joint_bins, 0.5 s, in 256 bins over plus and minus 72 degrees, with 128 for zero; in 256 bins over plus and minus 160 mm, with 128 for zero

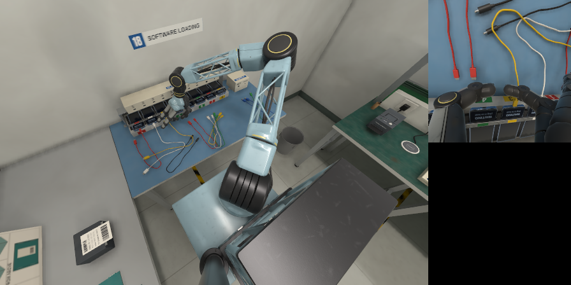R joints 59 68 75 113 -64 60 -48, 655 -29 883, -1 21 -98, -2 98 21, 14, tips 0 -20 158, 30 124 157, 0 18 160, -30 124 158. Torso joints 495. Base. Camera -4 163 1632, 44 -31 -85, -57 -82 0

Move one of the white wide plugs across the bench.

145 123 124 131 123 129 124 24 128 128 128 128 128 128 128 128 128 128 128 128 128 128 128 128
